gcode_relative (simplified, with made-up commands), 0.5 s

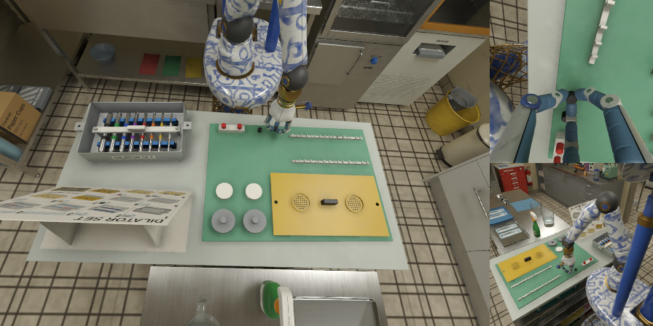R 335 168 38, 0 0 -100, 95 -31 1, 11, tips 0 -14 146, 13 7 146, -11 6 146. Base. Camera 811 1 732, -42 7 -91, -2 100 8

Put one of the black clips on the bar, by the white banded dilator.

G91 G1 X6.5 Y-66.3 Z61.4 A0.3 B0.2 C-2.2 S0.0
